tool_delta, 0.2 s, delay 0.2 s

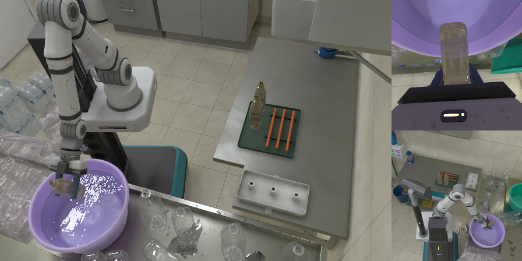R -517 949 516, -18 64 -75, 97 0 -23, 50. Camera 1892, -6 78 63, 100 8 0

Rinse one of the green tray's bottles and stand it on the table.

R463500432500500500496
